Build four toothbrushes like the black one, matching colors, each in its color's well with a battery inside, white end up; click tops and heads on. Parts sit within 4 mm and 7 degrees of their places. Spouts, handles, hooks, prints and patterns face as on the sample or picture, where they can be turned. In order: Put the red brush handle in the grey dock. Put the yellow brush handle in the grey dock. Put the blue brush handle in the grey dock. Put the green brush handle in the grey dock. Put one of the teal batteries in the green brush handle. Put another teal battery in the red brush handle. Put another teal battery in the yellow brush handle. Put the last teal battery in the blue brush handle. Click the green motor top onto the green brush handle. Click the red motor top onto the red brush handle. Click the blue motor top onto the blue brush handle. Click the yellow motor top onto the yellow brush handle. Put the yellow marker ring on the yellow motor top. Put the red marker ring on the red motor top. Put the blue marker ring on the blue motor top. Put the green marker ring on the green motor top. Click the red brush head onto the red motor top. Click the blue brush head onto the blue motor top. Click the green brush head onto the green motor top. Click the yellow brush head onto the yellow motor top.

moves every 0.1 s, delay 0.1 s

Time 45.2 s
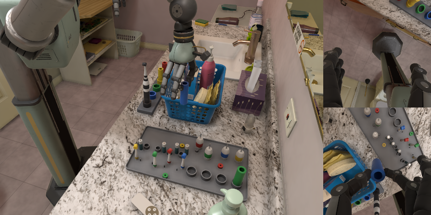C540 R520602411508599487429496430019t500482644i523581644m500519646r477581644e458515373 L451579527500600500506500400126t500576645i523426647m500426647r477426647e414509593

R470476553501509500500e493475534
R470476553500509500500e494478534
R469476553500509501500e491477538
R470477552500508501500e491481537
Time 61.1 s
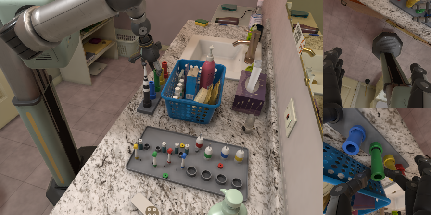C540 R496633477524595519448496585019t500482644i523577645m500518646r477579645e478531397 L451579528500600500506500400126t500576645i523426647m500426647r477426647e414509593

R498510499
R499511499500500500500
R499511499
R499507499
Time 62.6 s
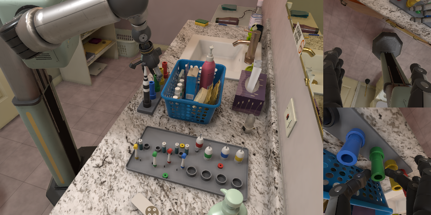C540 R495640477523595519448496585024t500480644i523577645m500521646r477579645e480535398 L451579528500600500506500400126t500576645i523426647m500426647r477426647e414509593

R499496499i500517491m500504501r500517489
R499490499t500498500i500516490r500515489
R499481499500501501500i500511492r500511492e494487497
R500466498500505502500r500507495e490479495
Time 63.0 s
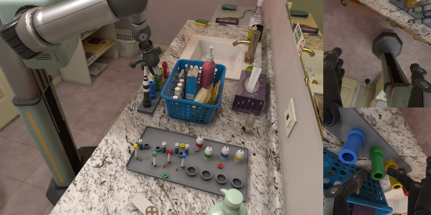C540 R495637477523595519448496585037t500472645i523598634m500527647r477597634e479532397 L451579528500600500506500400126t500576645i523426647m500426647r477426647e414509593

R500455496501509504500t500501500i500504496m500498500r500504497e486475491
R500454488501512505500t500504500m500495500
R502460477500514506500i500502498m500495500
R504472463500517507500t500504500m500495500
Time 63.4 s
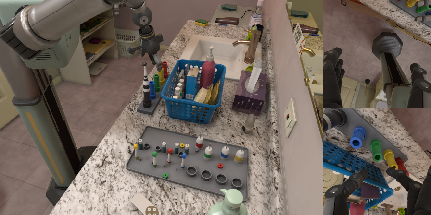C540 R496621475521596517458493591034t500473645i523600631m500525647r477602630e474524393 L451579528500600500506500400126t500576645i523426647m500426647r477426647e414509594

R505484451500519508500t500500501m500498499
R505495442500521509500t500504499i500501499m500492498r500499501e483506457
R505501437499524509500t500501500i500502498m500499500r500500499e482508458
R505503435498524508500t500502500m500498500e482511461
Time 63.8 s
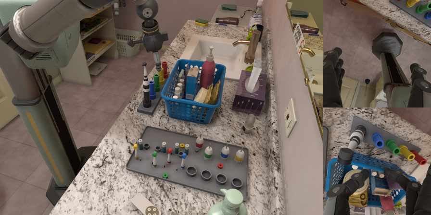C540 R498613455513598513486489598026t500476645i523600631m500520646r477602629e467523377 L451579528500600500506500400126t500576645i523426647m500426647r477426647e414509594

R505503435498523508500t500508498i500501499m500491497r500499501e481512463
R505504436498520507500t500499500i500503497m500501500r500503498e480512467
R506504435497518506500t500500501i500504496m500504501e479512469
R505504435498512504500t500498501i500504496m500506502e477512471
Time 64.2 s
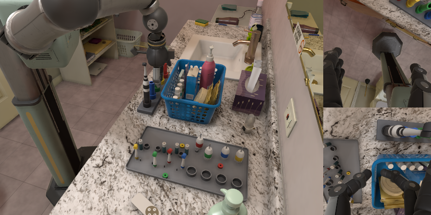C540 R501615427505600508521491597016t500480644i523599633m500514644r477600632e458529359 L451579527500600500506500400126t500576645i523426647m500426647r477426647e414509594

R505504436498506502500i500503498e474506474
R505508441e476506478
R504514447499500499500i500504496e480512480
R503527458i500502498e489521483
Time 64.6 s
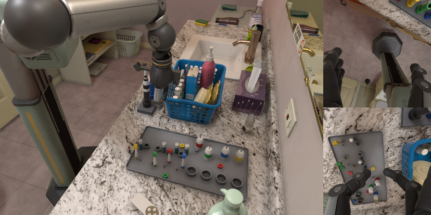C540 R503617399502600506533494594023t500479645i523600631m500520646r477601631e447533348 L451579527500600500506500400126t500576645i523426647m500426647r477426647e414509594

R502537471e497524488
R501546484e504522494
R500547494e508521498
R499537499e507518499
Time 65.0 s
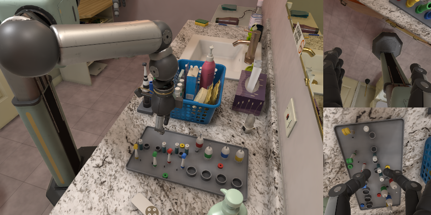C540 R505633385502600505533494594023t500479645i523602629m500520646r477601631e444542342 L451579527500600500506500400126t500576645i523426647m500426647r477426647e414509594

R498524501e505515499
R498510501e503508500
Re501503500
hold
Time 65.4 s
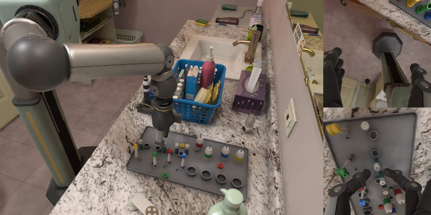C540 R505645384502600505533495594023t500479645i523602629m500520646r477601631e446548341 L451579527500600500506500400126t500576645i523426647m500426647r477426647e414509594

hold
hold
R499499501
R499499502
hold
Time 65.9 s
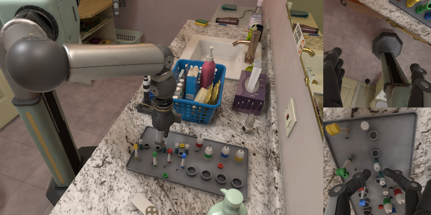C540 R505645385502600505533495594023t500479645i523602629m500520646r477601631e446549341 L451579527500600500506500400126t500576645i523426647m500426647r477426647e414509593

R499499502
hold
hold
hold
R499505499
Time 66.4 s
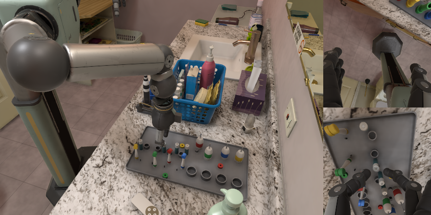C540 R505645385502600505533495594023t500479645i523602629m500520646r477601631e446549341 L451579527500600500506500400126t500576645i523426647m500426647r477426647e414509593

R499510499500500501500
R499512499
R499510500t500501500m500499500
R499506500t500505500m500496500
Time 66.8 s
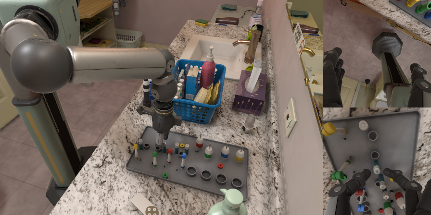C540 R505649385501600505533495594023t500479645i523602629m500520646r477601631e447550342 L451579527500600500506500400126t500576645i523426647m500426647r477426647e414509593

R499502501
Rt500505500m500496500
Rt500505500m500496500
R499499500t500505500m500496500
